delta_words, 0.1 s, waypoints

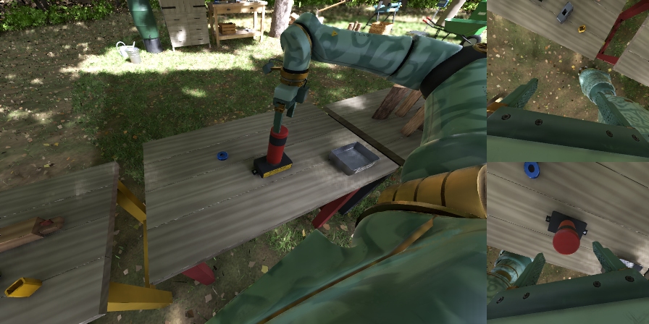R 129 301 439, 0 100 -1, 55 0 84, 91. L -535 86 -150, 0 100 0, 83 0 56, 110. Base. Head -34 49. Camera 532, 0 75 66, 100 0 0

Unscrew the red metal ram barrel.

R left 7 down 33 away 1 ccw 1 close 9 L left 1 tipaway 0 B500501500 E504500
